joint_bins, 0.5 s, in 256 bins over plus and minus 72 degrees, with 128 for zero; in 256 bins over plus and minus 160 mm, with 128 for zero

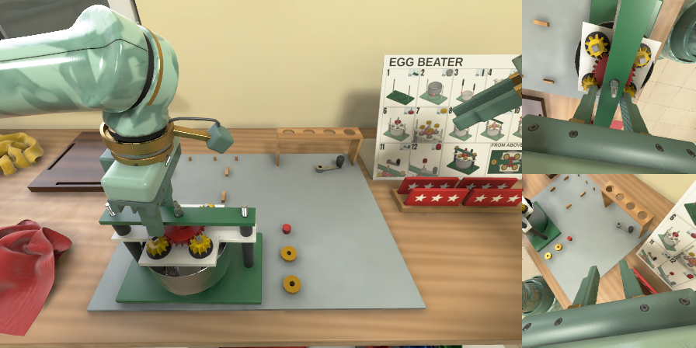R joints 135 70 -106 96 -81 86 120, 540 -319 1092, 30 53 -79, 87 -50 0, 32. L joints 115 36 -87 120 147 -126 38, 416 145 999, 1 12 -99, -100 1 -1, 36. Torso joints 240. Base. Head 0 42. Camera 193 0 1280, 74 0 -67, 0 -100 0

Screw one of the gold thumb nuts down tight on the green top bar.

128 128 128 128 128 128 128 74 139 125 127 123 140 126 128 121 128 128 128 128 128 128
